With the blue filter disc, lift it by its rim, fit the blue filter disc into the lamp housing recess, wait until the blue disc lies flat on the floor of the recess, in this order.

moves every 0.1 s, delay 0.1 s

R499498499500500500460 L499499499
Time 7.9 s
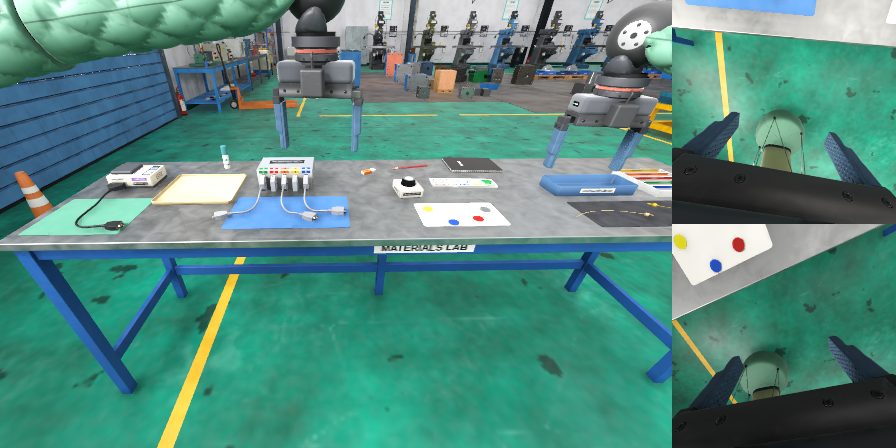C533 R621555383500600500599500486110e678519271 L493541371500600500599500486110e372505341

R496502504500500500460
R491509512500500500460
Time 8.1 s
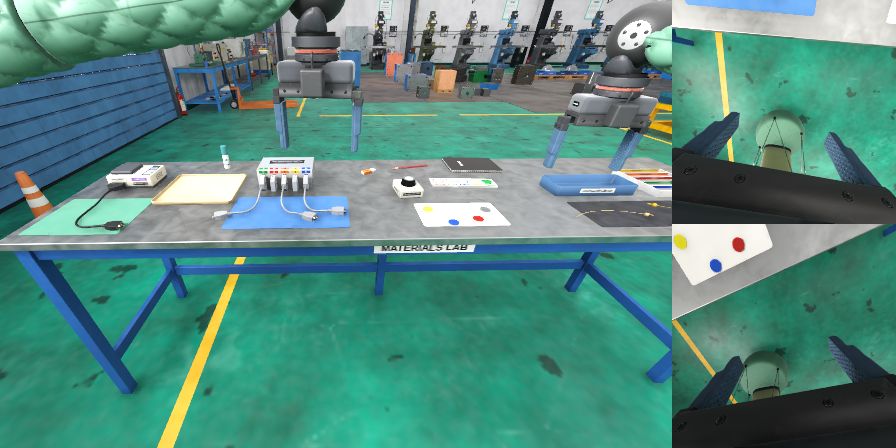C533 R621556383500600500599500486091e678519272 L493541371500600500599500486110e372505341

R484518522500500500460
R478524530500500500471
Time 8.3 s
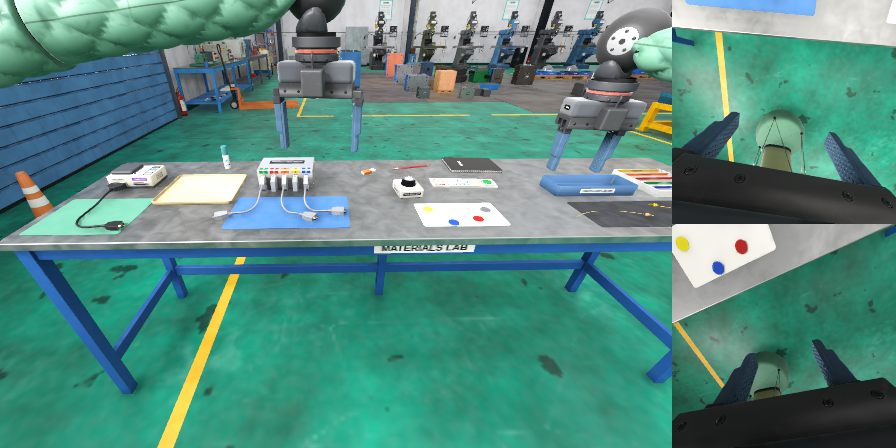C533 R618559388500600500599500486051e676519276 L493541371500600500599500486110e372505342

R475529535 L498499499
R475529535e477503541
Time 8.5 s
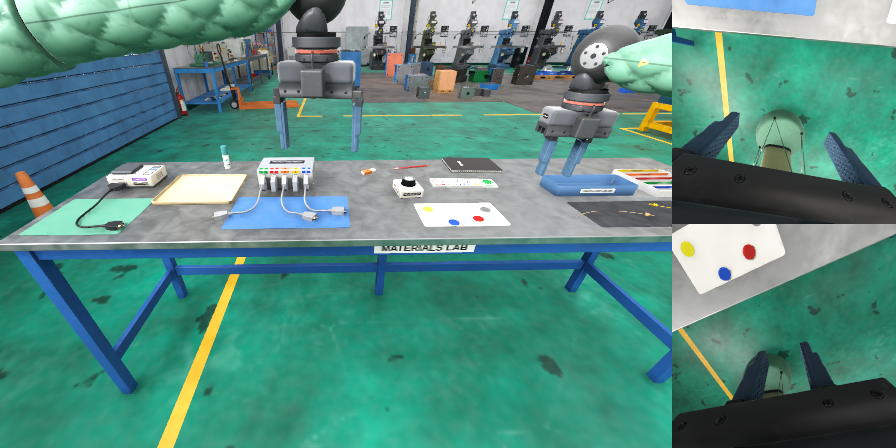C533 R613565395500600499599500486041e672520283 L493541371500600500599500486110e372505341

R475529535
R475529536
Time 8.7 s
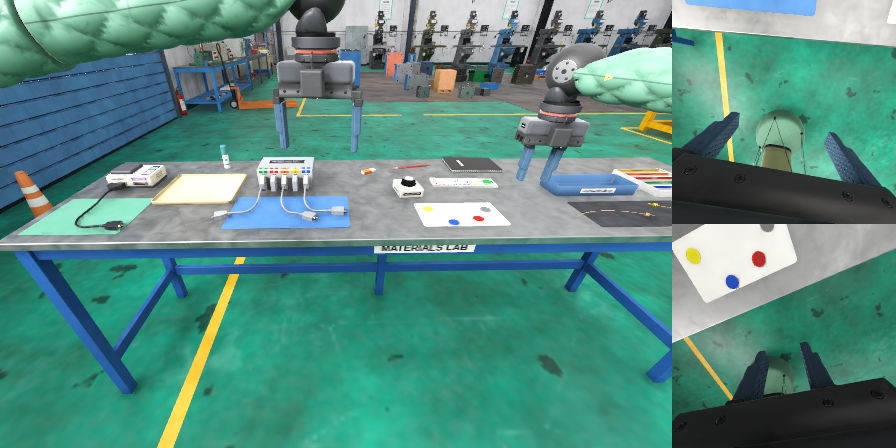C533 R608572402500600499599500486041e668520290 L493541371500600500599500486110e372505341

R475530536
R476529535
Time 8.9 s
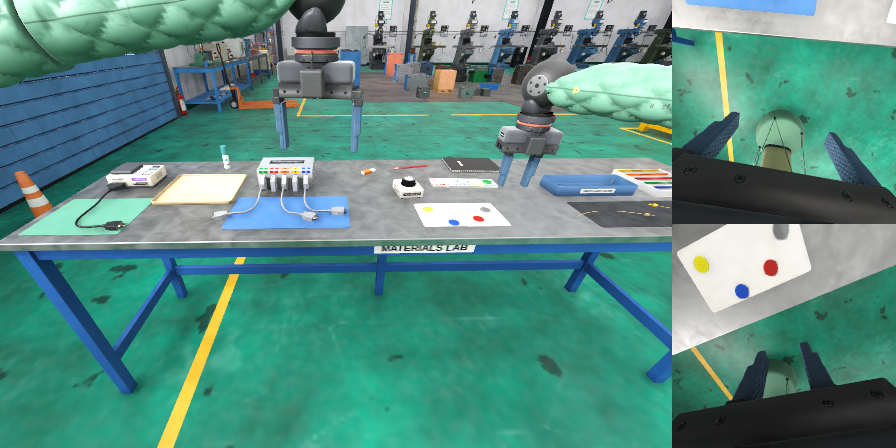C533 R604579410500600499599500486041e664522298 L493541370500600500599500486110e372505341

R477531534e471512539
R478532532
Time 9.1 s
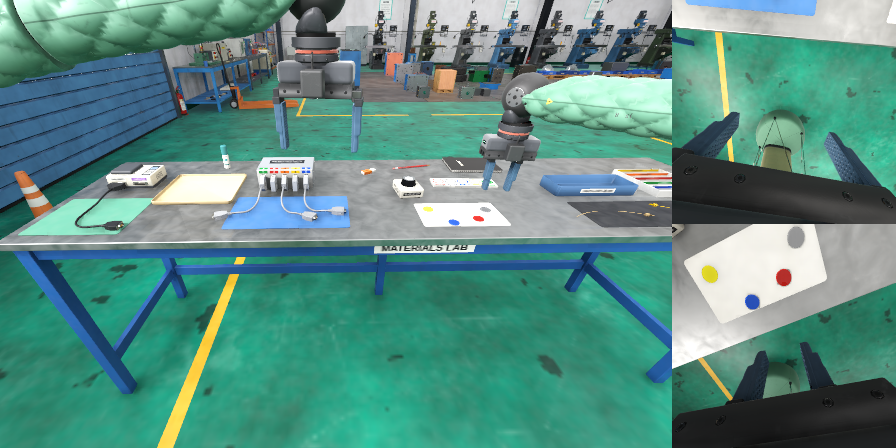C533 R599586417500600499599500486041e658524305 L493541370500600500599500486110e372505341

R478534531
R480538528
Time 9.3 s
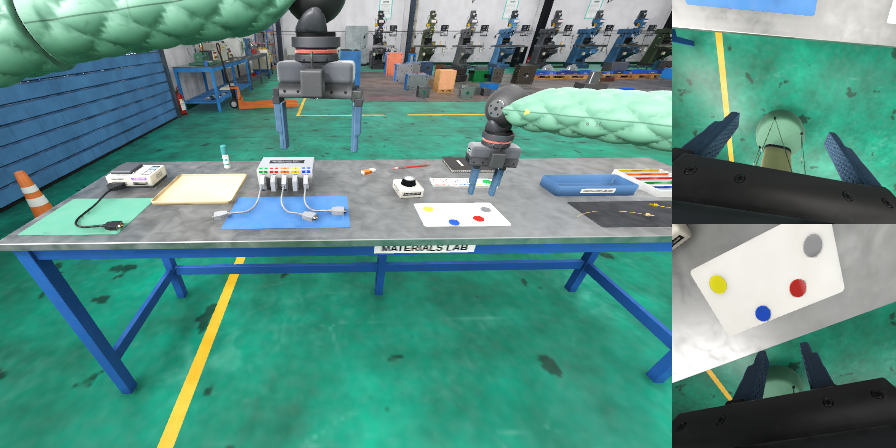C533 R595593424500600499599500486041e653527312 L493541370500600500599500486110e372505341

R484539523
R488537517
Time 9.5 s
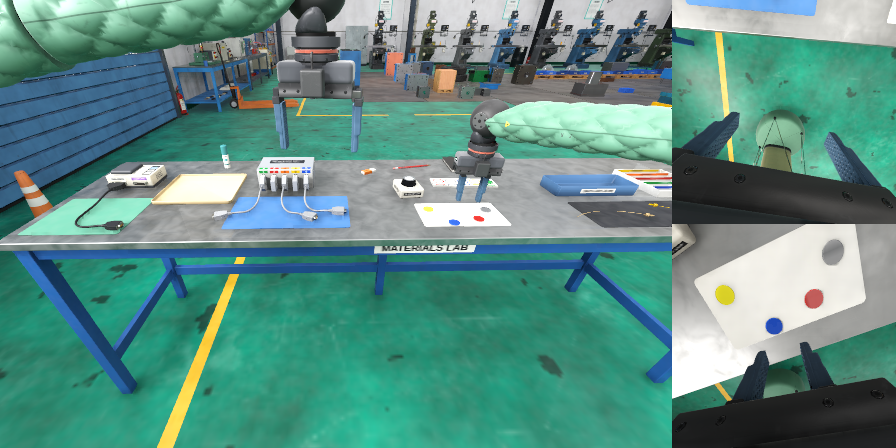C533 R591601429500600499599500486041e649531317 L493541370500600500599500486110e372505341

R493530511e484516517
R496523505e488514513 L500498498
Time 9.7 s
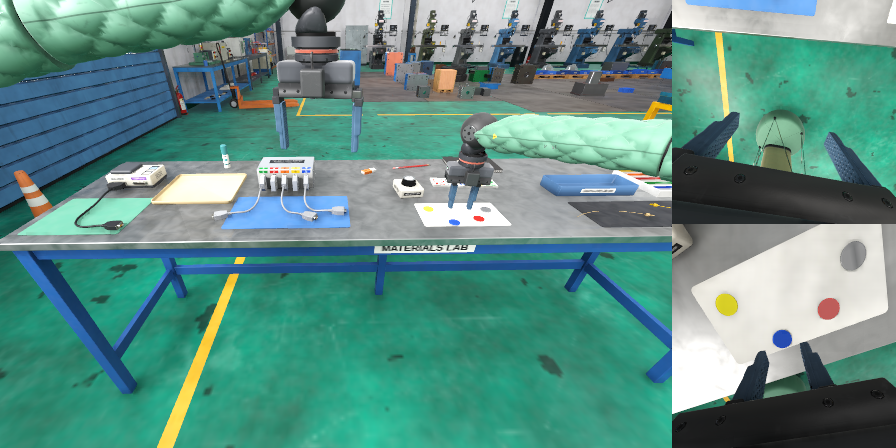C533 R589609432500600499599500486041e647534320 L493541370500600500599500486110e372505340

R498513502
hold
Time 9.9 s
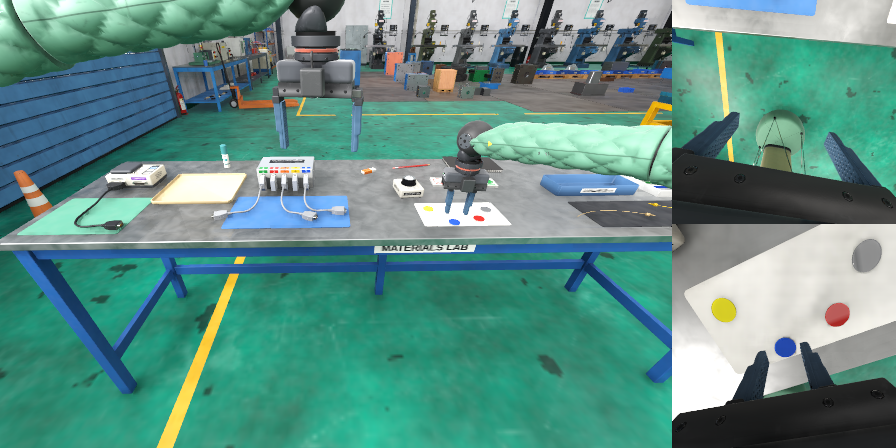C533 R589612433500600499599500486041e646536321 L493541370500600500599500486110e372505341

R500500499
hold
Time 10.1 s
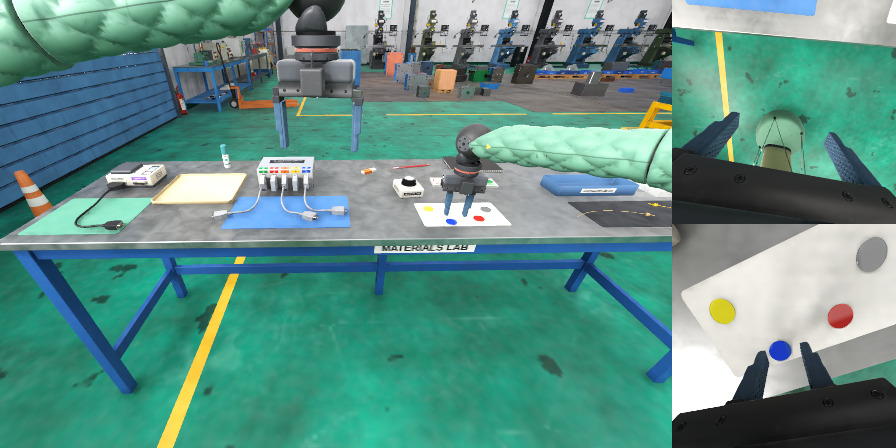C533 R589612433500600500599500486041e646536321 L493541370500600500599500486110e372505341

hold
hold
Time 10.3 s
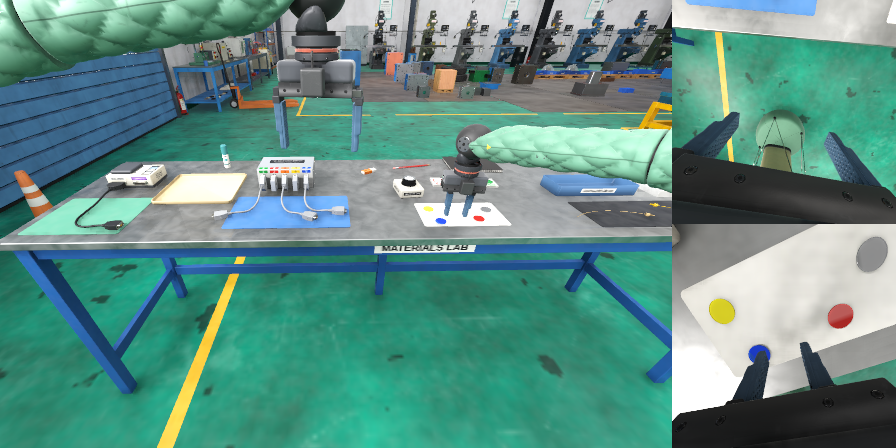C533 R589612433500600500599500486041e646536321 L493541370500600500599500486110e372505341

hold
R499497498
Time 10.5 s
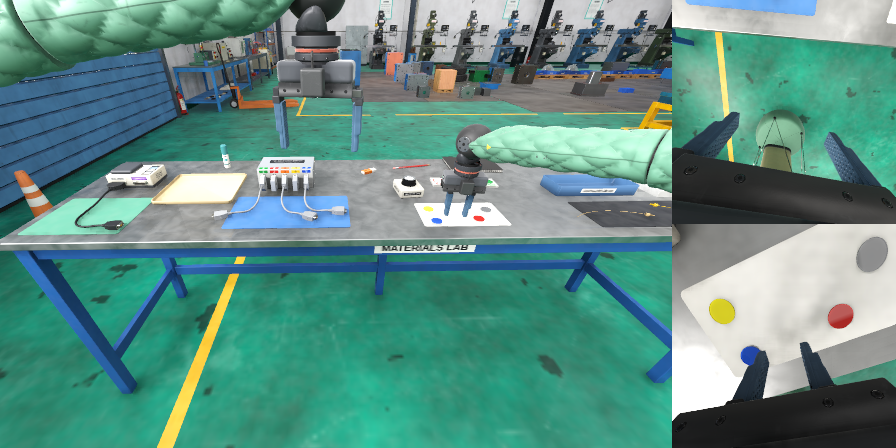C533 R589612433500600500599500486041e646536321 L493541370500600500599500486110e372505341

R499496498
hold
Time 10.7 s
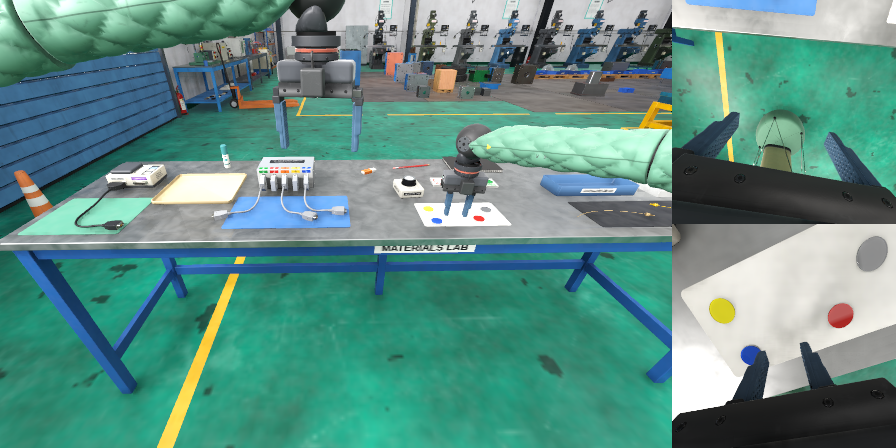C533 R589612433500600500599500486041e646536320 L493541370500600500599500486110e372505341

hold
hold
R488499501
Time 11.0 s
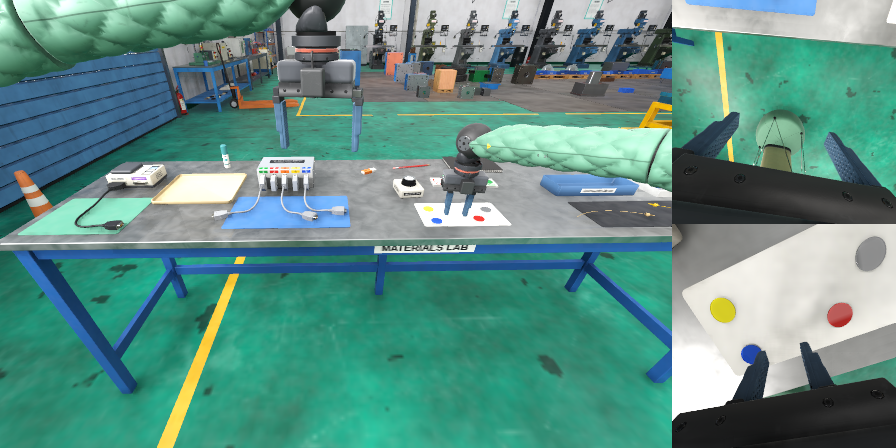C533 R589612433500600500599500486041e646536320 L493541370500600500599500486110e372505341

R476499502
R468501504
